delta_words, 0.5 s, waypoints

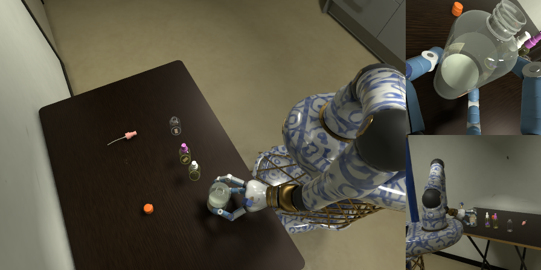R 59 789 231, -89 42 17, 19 0 98, 71, tips 0 -52 146, 31 18 146, -36 21 146. Camera 859, 1 88 48, 100 -1 0

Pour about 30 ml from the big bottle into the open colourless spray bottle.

R right 0 close 24t500524496i479486492m520486494
